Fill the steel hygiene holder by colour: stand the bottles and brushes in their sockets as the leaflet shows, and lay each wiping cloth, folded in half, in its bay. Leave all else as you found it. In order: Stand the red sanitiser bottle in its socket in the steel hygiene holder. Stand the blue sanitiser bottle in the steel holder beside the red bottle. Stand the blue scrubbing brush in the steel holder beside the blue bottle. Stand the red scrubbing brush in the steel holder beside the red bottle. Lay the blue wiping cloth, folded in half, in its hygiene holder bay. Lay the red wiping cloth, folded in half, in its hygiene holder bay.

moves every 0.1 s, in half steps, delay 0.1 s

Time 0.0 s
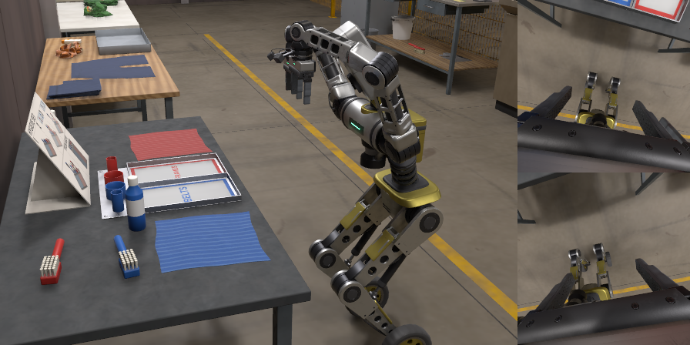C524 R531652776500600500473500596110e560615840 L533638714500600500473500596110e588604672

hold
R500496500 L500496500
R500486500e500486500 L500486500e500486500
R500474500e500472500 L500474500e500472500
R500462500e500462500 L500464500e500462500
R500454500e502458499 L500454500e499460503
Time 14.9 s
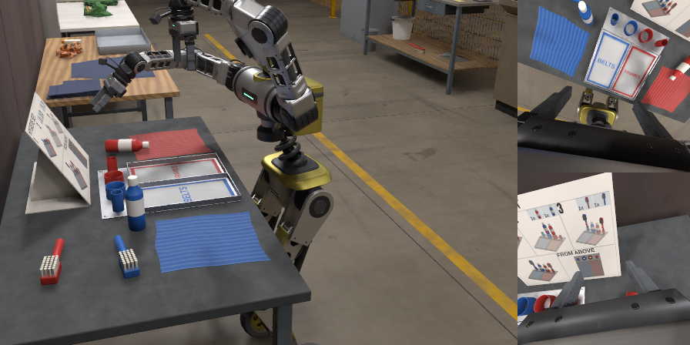C524 R351655752431567474465500594076e433629822 L444601675500600500458500591110e505567642

R500482500
hold
hold
hold
R510512506501502497500
R522524515501506495500
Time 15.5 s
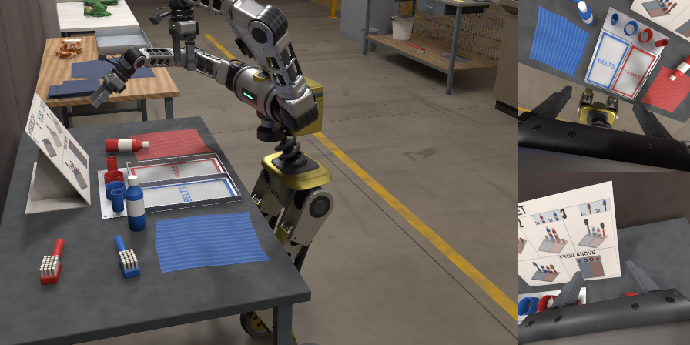C524 R351652752431567474465500594076e434629822 L444601675500600500458500591110e505567642

R538540526502508492500
R554552533504510486497
R565564541503514482497
R570570545503516482500
R574574547505516481500
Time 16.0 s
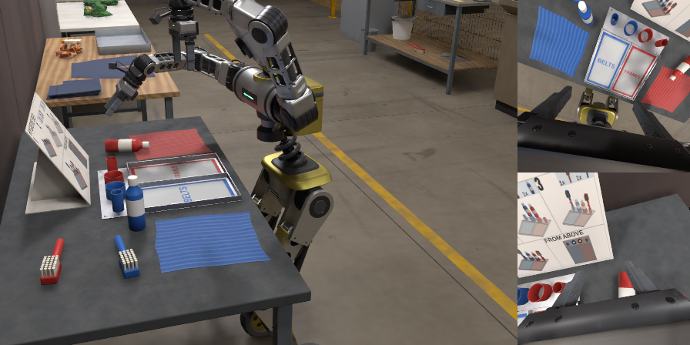C524 R365666761437576483475501597073e443633829 L444601675500600500458500591110e505567642

R574574547505514481500
R568566541503514482500
R560556535503512485500
R544542528503510489500
R527528519502506492500
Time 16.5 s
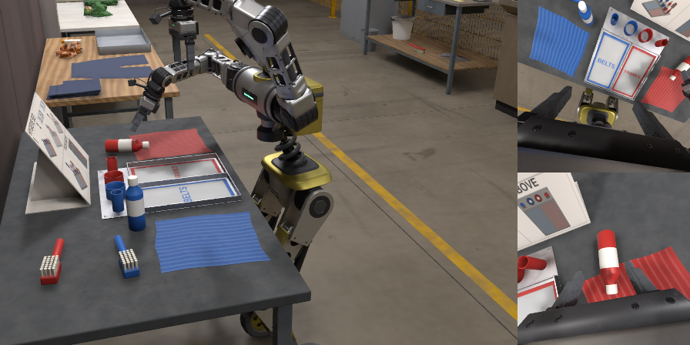C524 R382683771447585493487500599073e453635834 L444601675500600500458500591110e505567642

R515516510
hold
hold
hold
R492512498500502500500
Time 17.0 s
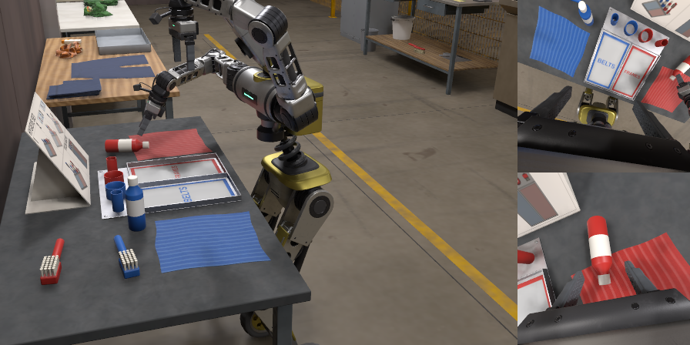C524 R386687774450586495490500599073e456635835 L444601675500600500458500591110e505567642

R484526496
R476540495500504500500
R472548496499506498500
R472550496
R474546494500504500500
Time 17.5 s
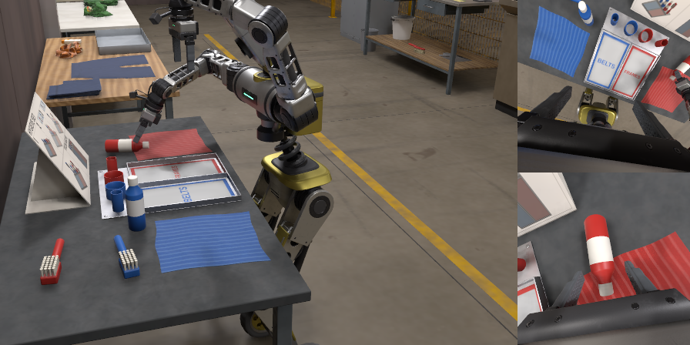C524 R381695773451587496493500600073e450635833 L444601675500600500458500591110e505567642

R482536497
R487524498500502500460
R493512500500500500460
R497506499500500500460
R498502501500500500490
